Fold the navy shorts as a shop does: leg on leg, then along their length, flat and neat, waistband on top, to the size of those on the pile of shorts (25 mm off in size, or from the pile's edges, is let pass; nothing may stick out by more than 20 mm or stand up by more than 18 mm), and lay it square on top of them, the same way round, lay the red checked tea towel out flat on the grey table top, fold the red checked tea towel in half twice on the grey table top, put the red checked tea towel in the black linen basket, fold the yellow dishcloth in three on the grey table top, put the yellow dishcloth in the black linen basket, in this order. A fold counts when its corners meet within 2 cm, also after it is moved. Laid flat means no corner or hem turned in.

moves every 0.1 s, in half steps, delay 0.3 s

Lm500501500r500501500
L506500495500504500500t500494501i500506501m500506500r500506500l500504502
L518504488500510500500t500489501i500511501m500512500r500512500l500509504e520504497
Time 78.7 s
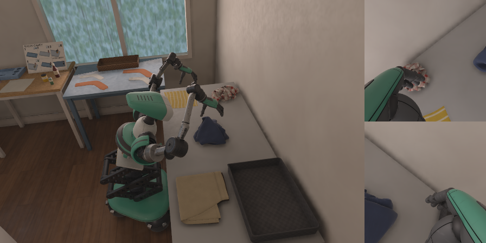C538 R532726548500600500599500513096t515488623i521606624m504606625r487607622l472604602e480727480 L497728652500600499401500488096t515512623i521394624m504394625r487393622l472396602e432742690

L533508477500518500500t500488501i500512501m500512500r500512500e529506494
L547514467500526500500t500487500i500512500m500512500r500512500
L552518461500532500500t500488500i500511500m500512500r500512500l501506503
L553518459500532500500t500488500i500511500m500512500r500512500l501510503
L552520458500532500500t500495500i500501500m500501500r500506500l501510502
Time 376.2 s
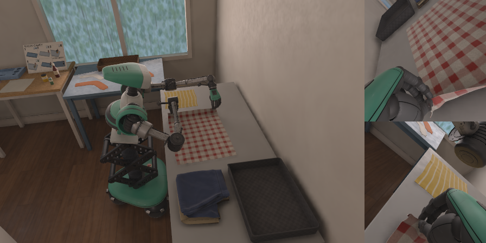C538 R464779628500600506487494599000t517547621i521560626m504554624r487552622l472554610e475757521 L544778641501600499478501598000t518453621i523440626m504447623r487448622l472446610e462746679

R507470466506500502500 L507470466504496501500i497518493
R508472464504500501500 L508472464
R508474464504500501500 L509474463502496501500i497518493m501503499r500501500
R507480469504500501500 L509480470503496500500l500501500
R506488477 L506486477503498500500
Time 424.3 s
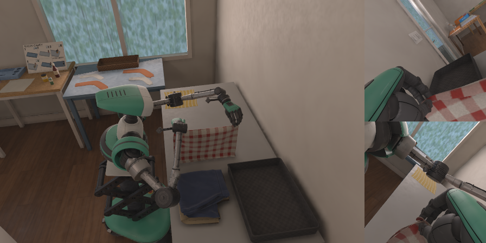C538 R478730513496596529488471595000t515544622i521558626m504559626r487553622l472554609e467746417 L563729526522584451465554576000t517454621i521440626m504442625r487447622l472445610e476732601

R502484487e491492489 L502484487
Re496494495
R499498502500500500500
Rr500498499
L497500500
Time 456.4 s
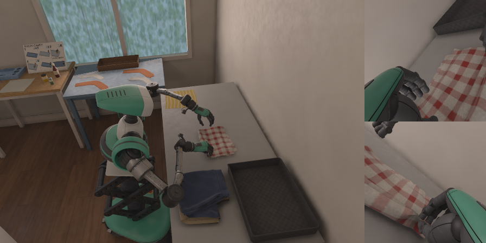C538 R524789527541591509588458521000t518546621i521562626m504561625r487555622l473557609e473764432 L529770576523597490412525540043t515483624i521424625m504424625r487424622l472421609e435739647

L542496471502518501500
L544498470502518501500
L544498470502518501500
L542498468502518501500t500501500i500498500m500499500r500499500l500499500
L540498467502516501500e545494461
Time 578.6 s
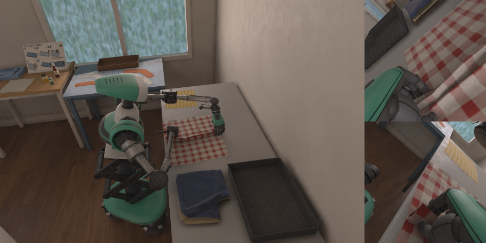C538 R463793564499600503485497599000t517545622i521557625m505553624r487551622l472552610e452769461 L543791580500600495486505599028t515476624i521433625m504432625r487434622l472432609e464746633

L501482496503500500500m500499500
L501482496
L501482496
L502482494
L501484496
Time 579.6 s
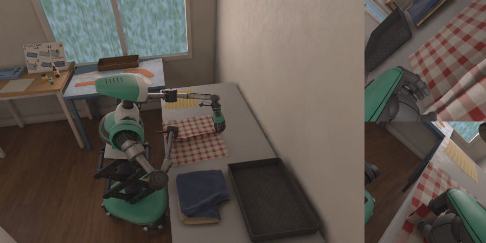C538 R463793564499600503485497599000t517545622i521557625m505553624r487551622l472552610e452769461 L543784578500600497486503599029t515475624i521431625m504431625r487431622l472429609e465742631

L500500500
L499500504
L497500515
L494502525500498500500
L492502539
L491506547500498500500
L491516547
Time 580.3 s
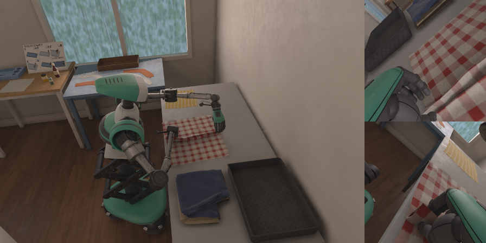C538 R463793564499600503485497599000t517545622i521557625m505553624r487551622l472552610e452769461 L543784579500600497486503599029t515475624i521431625m504431625r487431622l472429609e465742632

L491526540500498500500
L493528524
L496522512
L499514504
hold
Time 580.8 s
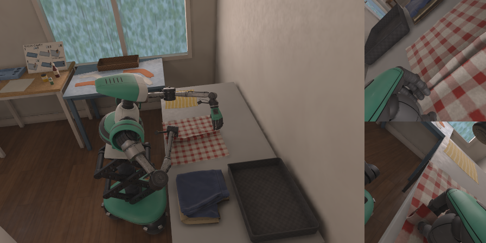C538 R463793564499600503485497599000t517545622i521557625m505553624r487551622l472552610e452769461 L540788591501600497483503599029t515475624i521431625m504431625r487431622l472429609e461747643

hold
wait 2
L500502500
L500504500
L500506500
L501506498
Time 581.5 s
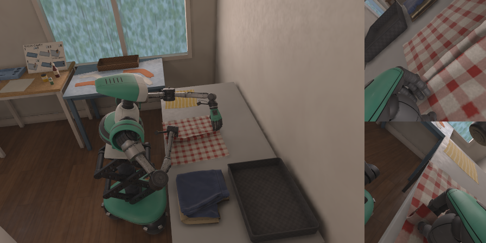C538 R463793564499600503485497599000t517545622i521557625m505553624r487551622l472552610e452769461 L540790592501600498484503599029t515475624i521431625m504431625r487430622l472429609e460748643

L501506498
L500506500
hold
L499506504t500501500
L499506509
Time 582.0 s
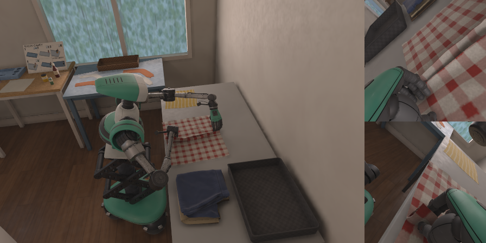C538 R463793564499600503485497599000t517545622i521557625m505553624r487551622l472552610e452769461 L540791592501600498484503599029t515475624i521431625m504431625r487430622l472429609e460748643

L498506513t501501501
L497506518t501502501
L497506522
L495506524t501504501
L495506524
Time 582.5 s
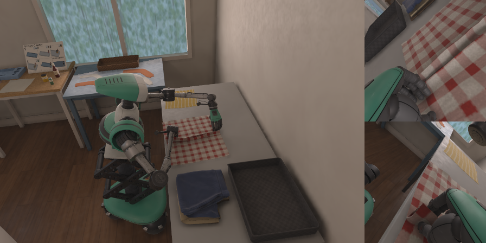C538 R463793564500600503485497599000t517545622i521557625m505553624r487551622l472552610e452769461 L539791593501600498484503599028t515474624i521431625m504431625r487430622l472429609e460749645

L497506522t500505501
L497506525
L497506525
L495506524t500505501
L497506522
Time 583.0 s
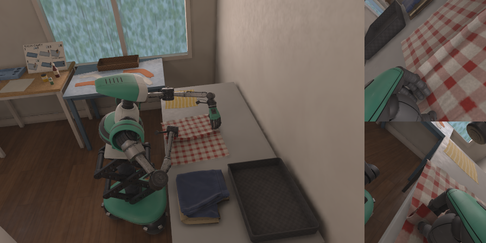C538 R463793564500600503485497599000t517545622i521557625m505553624r487551622l472552610e452769461 L538791598501600498484503599028t515474624i521431625m504431625r487430622l472429609e458749647

L498506520
L497506518t500504500
L498506513t500504500
hold
hold
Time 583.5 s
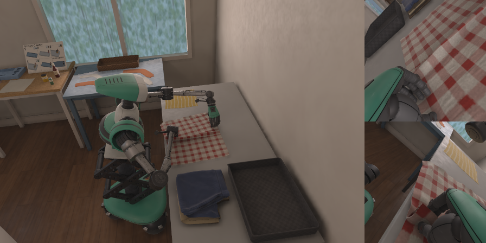C538 R463793564500600503485497599000t517545622i521557625m505553624r487551622l472552610e452769461 L537791604501600498483502599030t515476625i521431625m504431625r487430622l472429609e456749651

hold
L498506506
L498506510t500502500
L497506515
L496506517t499502500
L493506517
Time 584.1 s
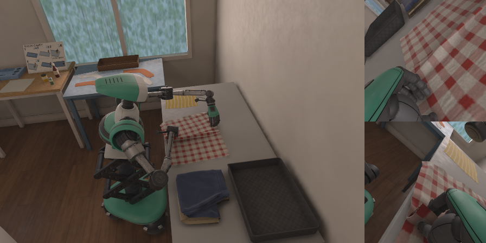C538 R463793564499600503485497599000t517545622i521557625m505553624r487551622l472552610e452769461 L537791605501600498484502599031t515477624i521431625m504431625r487430622l472429609e456749651

L493506517t499502501
L495506518
L496506517t500502501
hold
L500506507
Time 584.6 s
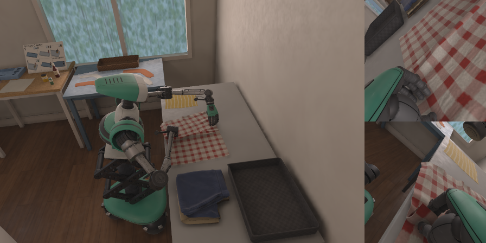C538 R463793564500600503485497599000t517545622i521557625m505553624r487551622l472552610e452769461 L535791609501600498484502599030t515476624i521431625m504431625r487431622l472429609e454750654

Lt500504501
hold
Lt500506501i500499500m500499500r500499500l500499500
L502498501t500512500i500494500m500494500r500493500l500493500
L503484500t500509500i500497500m500497500r500497500l500499500
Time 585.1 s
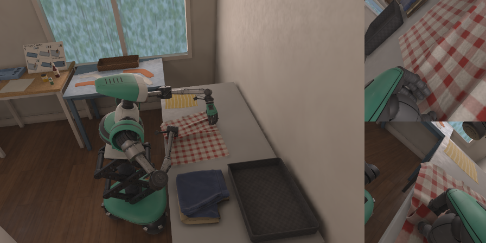C538 R463793564500600503485497599000t517545622i521557625m505553624r487551622l472552610e452769461 L535791611501600498484502599029t515474624i521431625m504431625r487430622l472428609e453750655

L508474486499500502500t500511500i500496500m500495500r500495500l500495500
L513472465500498503500i500492500m500492500r500492500l501494500
L515482447502496501500t500508500i500488500m500488500r500488500l500488500
L518492439500494500500t500505500l500491500
L518498437
L518500437500496500500l500498500
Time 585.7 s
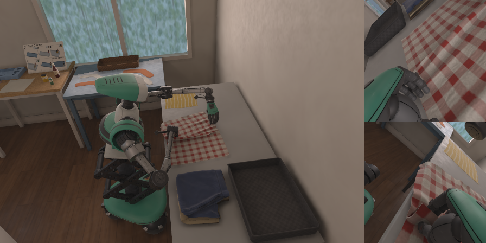C538 R463793564499600503485497599000t517545622i521557625m505553624r487551622l472552610e452769461 L536787607500600498483502599048t515487625i521424625m504424625r487423622l472422609e456748653

L516500446
L512500459
L508500479
L504500491
hold
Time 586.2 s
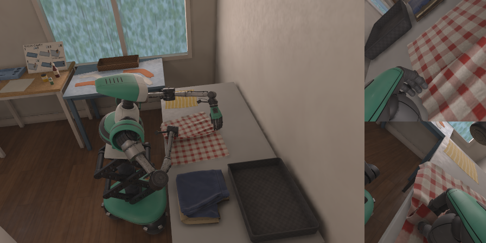C538 R463793564499600503485497599000t517545622i521557625m505553624r487551622l472552610e452769461 L541786590499600498479502598062t515492625i521415625m504415625r487414622l472412609e462747641

L500500500
Li500501500m500501500r500501500l500501500
L499504502498496499500t500494500i500505500m500505500r500505500l500505500
L496506502500494497500t500491500e492502521
L495510504501492498500t500496500i500505500m500505500r500505500l500505500
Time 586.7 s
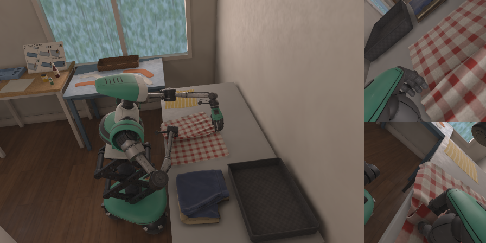C538 R463793564499600503485497599000t517545622i521557625m505553624r487551622l472552610e452769461 L542786588500600498479502598062t515492625i521415625m504415625r487414622l472412609e462746640

L496508502500492500500t500497500i500505500m500505500r500505500l500504500
L496512502500494500500t500497500i500502500m500501500
L500510500t500501500m500501500r500501500l501500500
L500512500500498500500t500499500i500501500m500501500r500501500l500501500
L498512499t501489498i500507499m500504499r500506500l500506500
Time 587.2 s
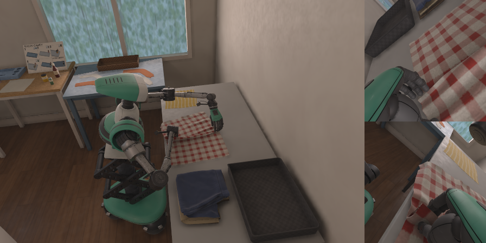C538 R463793564499600503485497599000t517545622i521557625m505553624r487551622l472552610e452769461 L541787589501600498474502596048t515486625i521422625m504422625r487421622l472419609e460747644

L500508500500498500500t500499500i500501500m500501500r500501500l500502500
Lt500495499i500503500m500503500r500505500l500505500
Lt500494499i500504500m500504500r500505500l500505500
L500500500t500494500i500504500m500503500
Lt500498500m500502500r500504500l500504500
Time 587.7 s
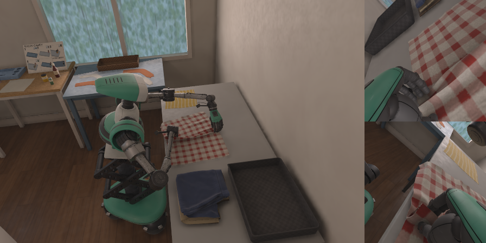C538 R463793564499600503485497599000t517545622i521557625m505553624r487551622l472552610e452769461 L540790589501600498472502596041t515480624i521425625m504424625r487425622l472423609e459749645

L500502500i500501500m500502500r500503500l500504500
L502506501r500503500
L502508501
L500508500t500501500m500501500r500502500l500501500
L500508500
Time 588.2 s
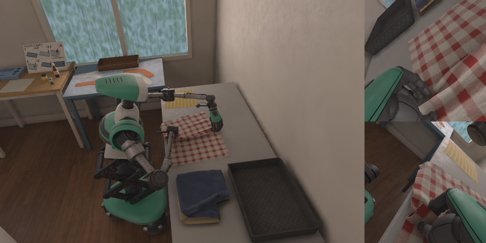C538 R463793564499600503485497599000t517545622i521557625m505553624r487551622l472552610e452769461 L540790589501600498472502596031t515476624i521430625m504429625r487433622l472431609e459749645

L500508500
L500510500
hold
hold
Lt500501500
hold
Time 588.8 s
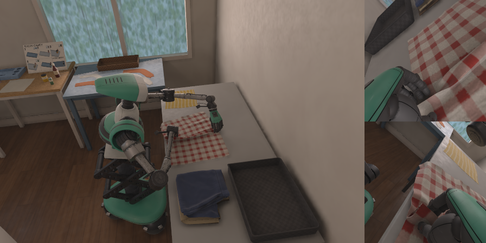C538 R463793564500600503485497599000t517545622i521557625m505553624r487551622l472552610e452769461 L540791588502600498472502596031t515477624i521430625m504430625r487435622l472432609e459750644

hold
Lt500501501
hold
L500512503
Ll500501500
Lt500501500
L500510500t500497500i500502500m500501500
Lt500496500
Lt501489498i500505499m500503499
L500510503t502480495i500510498m500506499r500501500l500501500
Lt503474491i500514496m500508498r500502500l500502500
Lt502479492i500512497m500507499r500503500l501503500
Li499509498m500506499r500504500l501504500
Li499510497r500504500l500504500
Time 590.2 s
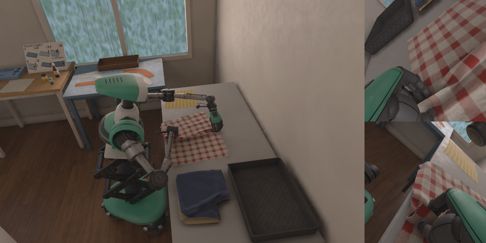C538 R463793564500600503485497599000t517545622i521557625m505553624r487551622l472552610e452769461 L540792588501600498472502596017t516466622i521435624m504433624r487435622l472433609e459750644

L499508502500500500500t502489496i499511497m500505499r500504500l500503500
Lt502487495i500511497m500505499r500503500l500503500
L500510503499500502500i500512497m500505499r500503500
L502510501499500502500t502486494i500513496m500506499r500503500l500503500
Lt502485493i499514495m501506498l500503500
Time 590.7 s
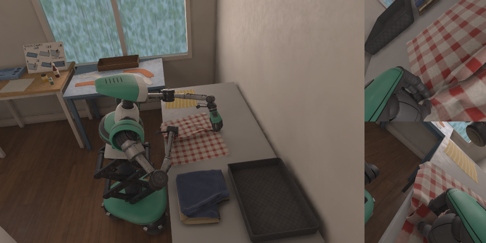C538 R463793564500600503485497599000t517545622i521557625m505553624r487551622l472552610e452769461 L540792588502600498472503596000t516455619i520441624m504440623r487440622l472438609e459750645

Lt502484493m501507498r500502500l500503500
Li499514495r500502500
hold
Lt502483492i500515494m500507497r500502500l500501500
Li499516494
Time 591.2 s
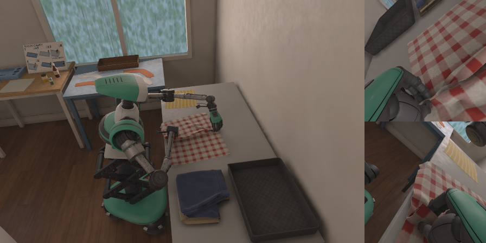C538 R463793564500600503485497599000t517545622i521557625m505553624r487551622l472552610e452769461 L540791588502600496472504596000t516455620i521441625m504442625r487445622l472443609e459750645

L499510502l500501500
hold
Lt502482492l500501500
hold
Lm501507497
Li500517494r500501500l500501500
L502510501500500500500t503482491m500508497
hold
Lt502481491r500501500
L499510502i499517493m501508496l500501500
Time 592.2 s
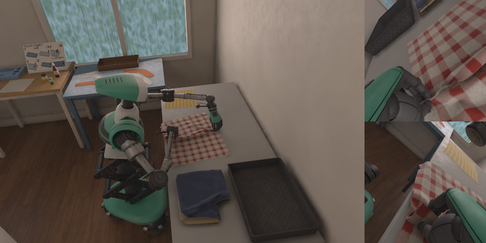C538 R463793564500600503485497599000t517545622i521557625m505553624r487551622l472552610e452769461 L540791588502600496472504596000t516455621i521442625m505443625r487447622l472446609e459750645

R501502498497500500500 L500500500502502501500t502480490
R502492501496500499500 L501488498502504501500r500501500
R499476504494500498500 L501468496502506501500i497517493
R498460506496500499500 L500448493502508501500
R497452508496500499500 L501438491502508501500m500508497
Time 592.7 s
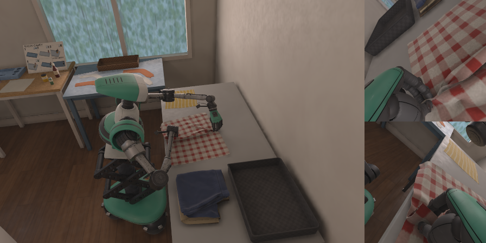C538 R463793564499600502485498599000t517545622i521558626m505553624r487551622l472552610e452769461 L541791588502600496473504596000t517455621i523442626m504444625r487448622l472447609e459750645

R498452510497500500500 L502440490503508500500
R496450512 L503442492503506500500
R497448515 L503442492503504500500
R496446517 L501440491503504500500l500501500
R497444515 L500442490502506497500
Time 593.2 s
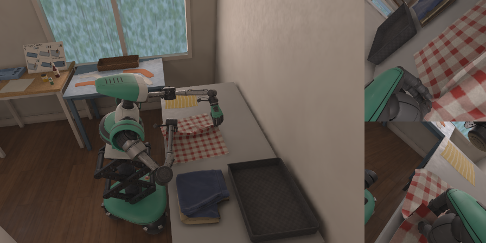C538 R463782566500600499486501599000t517545622i521558626m505553624r487551622l472552610e459767466 L541777586501600498480502598000t516455621i520442626m504445625r487449622l472447609e462744641

R496444512 L501442491502506497500
R498444510 L503440492503504500500e505458479
R497444508 L500440493503502500500e504458483
R497444505 L499440494502502497500e501464488
R498444503 L499442494502502494500
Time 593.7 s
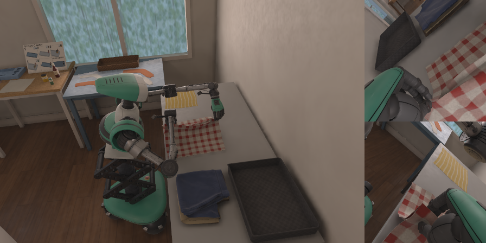C538 R462766570500600499486501599000t517545622i521558626m505553624r487551622l472552610e468760476 L542760584502600500484500599000t516455621i520442626m504446625r487449622l472448609e465733635

R496444502 L499440494500500493500
R496444502 L498442496501498496500
R496442502 L496440495501498496500
R496442502 L496440495501500496500
R494442501 L495440497502500494500
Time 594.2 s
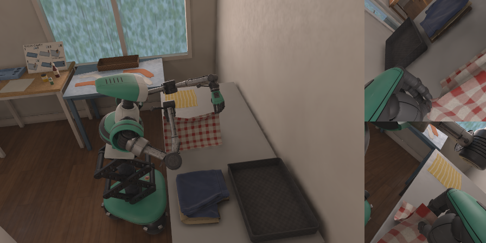C538 R462752571500600499486501599000t517545622i521558626m505553624r487551622l472552610e473754481 L542746583507600501485500599000t516455621i520442626m504446625r487449622l472448609e465726633

R494442501 L495440497502498494500
R494442501 L495442497499498494500
R494452501 L497452498501500496500
R496464499 L496464499501500496500
R498480499 L498478499
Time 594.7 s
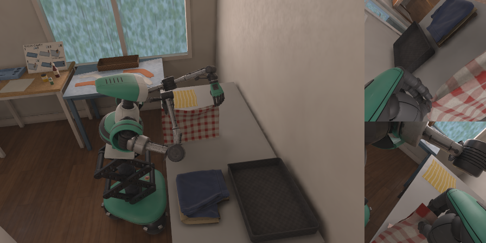C538 R461737571500600499486501599000t517545622i521558626m505553624r487551622l472552610e478745487 L541730582511599503484499599000t516455621i520442626m504446625r487449622l472448609e465718630

hold
R500498500 L500498500
hold
hold
hold
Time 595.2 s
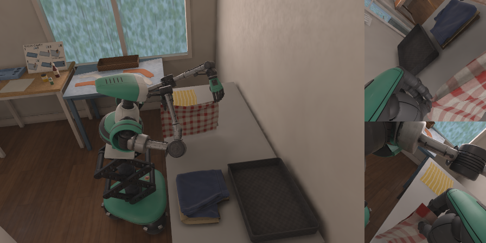C538 R460730571500600499486501599000t517545622i521558626m505553624r487551622l472552610e479739490 L541723582513599503484500599000t516455621i520442626m504446625r487449622l472448609e464713628

hold
hold
hold
hold
hold
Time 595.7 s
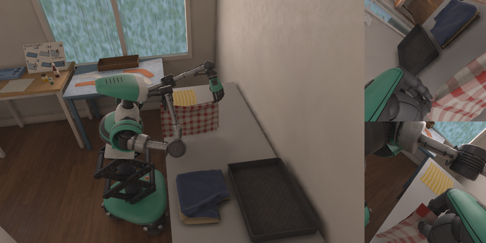C538 R460730571500600499486501599000t517545622i521558626m505553624r487551622l472552610e479739490 L541723582514599503484500599000t516455621i520442626m504446625r487449622l472448609e464713628

hold
hold
hold
hold
hold
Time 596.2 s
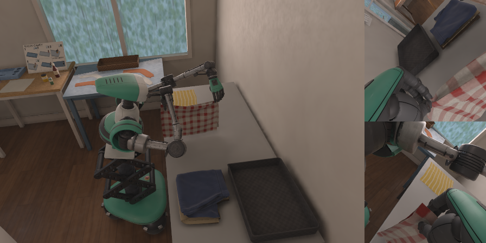C538 R460730571500600499486501599000t517545622i521558626m505553624r487551622l472552610e479739490 L541723582513599503484500599000t516455621i520442626m504446625r487449622l472448609e464713628

R499500502 L499500502
R498500513 L498500510
R496500527 L497498525
R494498543 L494498543499500502500
R494498554 L494500554e495500535
R493500559 L494500557500500503500
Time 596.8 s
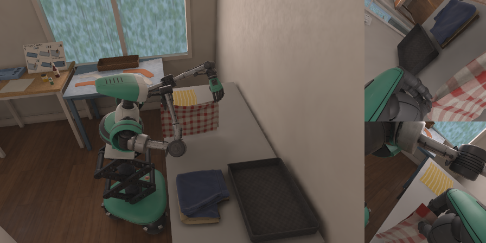C538 R460730573500600499486501599000t517545622i521558626m505553624r487551622l472552610e480738492 L540723584514599503484500599000t516455621i520442626m504446625r487449622l472448609e464714630

R493500559 L494498557
R494498557 L494498557499500502500
R494500554503500500500e502478531 L495502555499500502500
R497508539e501484513 L500508539499500504500
R503518517 L504516515
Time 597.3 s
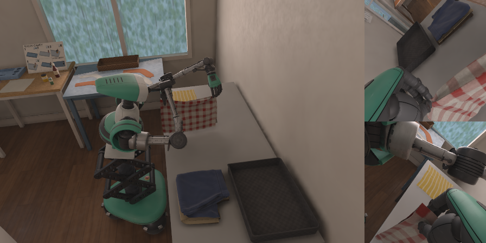C538 R458730587500600499486501599000t517545622i521558626m505553624r487551622l472552610e482735502 L539723597512599502484500599000t516455621i520442626m504446625r487449622l472448609e462714637

R508528486 L508526486
R510536465 L510536465
R510538458503500500500 L508540457
R507540459 L507540456503500500500
R506540457503500500500 L503540458
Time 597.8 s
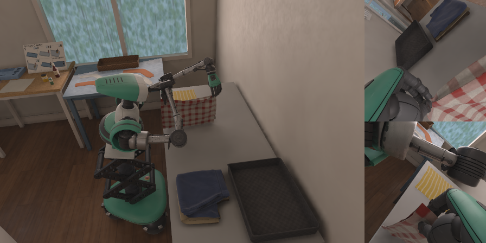C538 R459735592500600500486500599000t517545622i521558626m505553624r487551622l472552610e482734504 L539728602510599502484500599000t516455621i520442626m504446625r487449622l472448609e462716640

R506540457 L504540459503500500500
R504540459503500502500 L506542457504500498500
R504540459503500502500 L506540457504500498500e506512487
R506540457504500501500 L504540459504500498500
R504540459 L504540459504500498500
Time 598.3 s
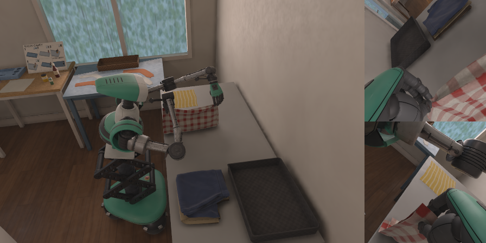C538 R461747580500600503486497599000t517545622i521558626m505553624r487551622l472552610e478747487 L542740589510599504484497599000t516455621i520442626m504446625r487449622l472448609e464723637

R504540459503500500500 L503542458504500501500
R506540460504500501500 L503540458503500500500
R506540457 L506542457504500498500
R504540459503500502500 L504540459504500498500
R506540460504500501500 L503540458504500498500
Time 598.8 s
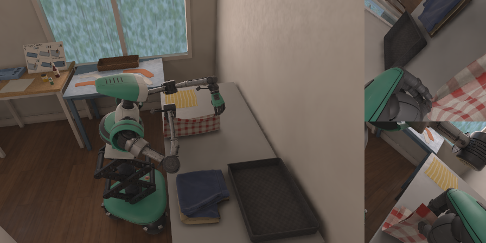C538 R462757570500600506486494599000t517545622i521558626m505553624r487551622l472552610e471754475 L543750580511599508484494598000t516455621i520442626m504446625r487449622l472448609e465726633

R505538462 L503540461504500498500
R503532468503500500500 L504532466503500500500
R502522477 L503522478503500500500
R501512488 L501512488
hold
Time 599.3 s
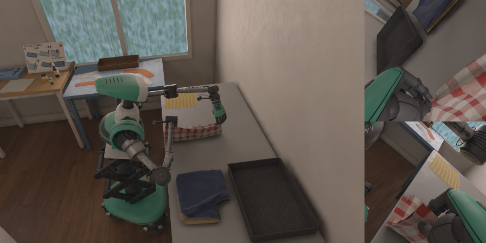C538 R464768559499600510486490598000t517545622i521558626m505553624r487551622l472552610e455760458 L545762568512599512484490598000t516455621i520442626m504446625r487449622l472448609e467731625

hold
hold
hold
hold
Re499486492
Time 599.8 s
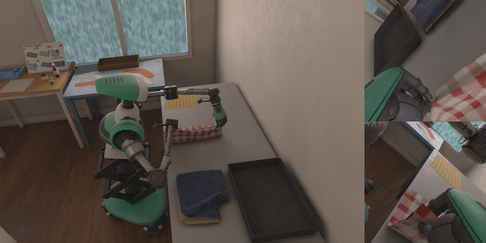C538 R464770557499599510486490598000t517545622i521558626m505553624r487551622l472552610e453760456 L545764567512598513484490598000t516455621i520442626m504446625r487449622l472448609e467731623

Re499464480
Re499450477
Re499450477
Re498452479
Re497454483
R503498500e498456489
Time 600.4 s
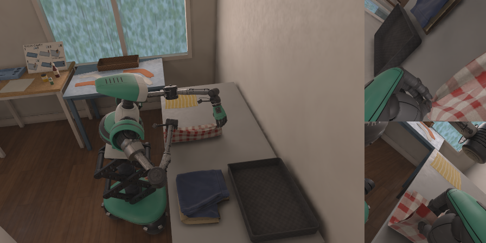C538 R464770557499600510485490598000t517545622i521558626m505553624r487551622l472552610e453754453 L545763567512598512484490598000t516455621i520442626m504446625r487449622l472448609e467731623

Re497472490
R500500500502500501500
hold
hold
hold
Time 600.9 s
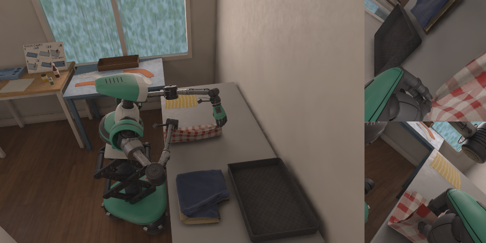C538 R464770557499599510485490598000t517545622i521558626m505553624r487551622l472552610e453743449 L545763567512598512484490598000t516455621i520442626m504446625r487449622l472448609e467731623

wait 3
R499498502 L499498502
R498498503 L499498504 B500498500
R498500506 L500500507 B500496500
R499500509 L499500509 B500495500
R499498512 L498500510 B500495500
R497498515 L498498513 B500493500
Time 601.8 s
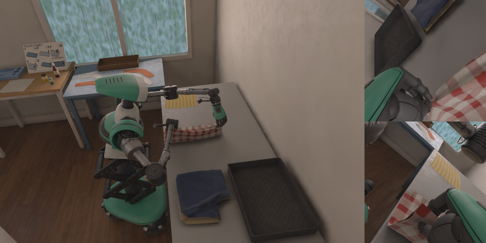C538 R464770557498599510485489598000t517545622i521558626m505553624r487551622l472552610e453743449 L545763567512598512484490598000t516455621i520442626m504446625r487449622l472448609e467731623

R496500517 L497498518 B500492500
R496500517 L497500518 B500491500
R497500518 L497500518 B500490500
R497500522 L497500522 B500489500
R498500523 L495500524 B500488500
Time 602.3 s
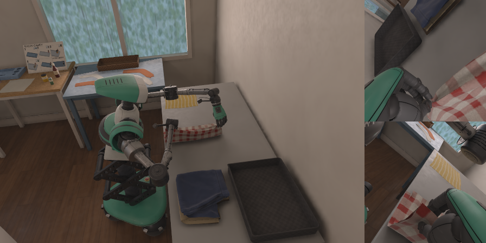C538 R464770557499599510485489598000t517545622i521558626m505553624r487551622l472552610e458744449 L545763567512598512484490598000t516455621i520442626m504446625r487449622l472448609e467732623

R497498525 L496500527e498496523 B500487500
R496498527 L496498527 B500486500
R495500528 L498498528 B500485500
R495500531 L496498529 B500485500
R495498531 L495500531 B500484500
